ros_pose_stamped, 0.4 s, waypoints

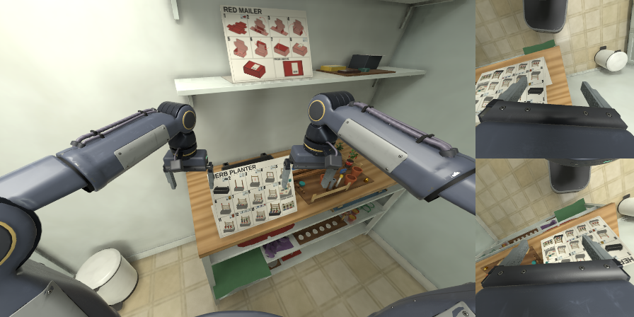R 397 -204 382, 0 0 -100, 0 100 0, 110. L 423 139 354, 0 0 -100, 0 100 0, 110. Base. Camera 60 -2 718, 81 -1 -59, -1 -100 0
right_pose: {position: {x: 0.3968, y: -0.2042, z: 0.3821}, orientation: {x: -0.001, y: -1.000, z: 0.000, w: 0.001}}
right_gripper: {position: 0.1100}
left_pose: {position: {x: 0.4235, y: 0.1390, z: 0.3536}, orientation: {x: 0.000, y: -1.000, z: 0.000, w: 0.001}}
left_gripper: {position: 0.1100}
base: {forward: 0.0000, left: 0.0000, turn_left: 0.000}

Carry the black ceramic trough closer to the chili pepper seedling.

right_pose: {position: {x: 0.3971, y: -0.2041, z: 0.3821}, orientation: {x: -0.001, y: -1.000, z: 0.000, w: 0.000}}
left_pose: {position: {x: 0.4238, y: 0.1391, z: 0.3536}, orientation: {x: 0.000, y: -1.000, z: 0.000, w: 0.000}}
base: {forward: 0.0250, left: -0.1100, turn_left: 0.147}
